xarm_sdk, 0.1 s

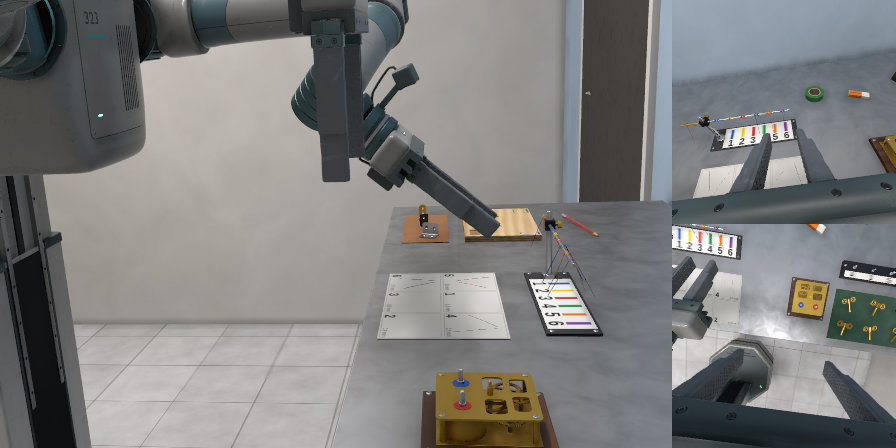R 508 -325 267, 0 0 -100, 0 -100 0, 128. L 657 -117 146, 77 0 -64, 0 -100 0, 40. Camera 601 -1036 376, -14 96 -24, 99 13 -6
right.set_servo_cartesian([507.7, -325.0, 267.0, -179.9, 0.1, 0.0])
right.set_gripper_position(850)
left.set_servo_cartesian([657.4, -117.0, 145.7, -180.0, -50.0, 0.1])
left.set_gripper_position(267)

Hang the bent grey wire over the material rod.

finish()
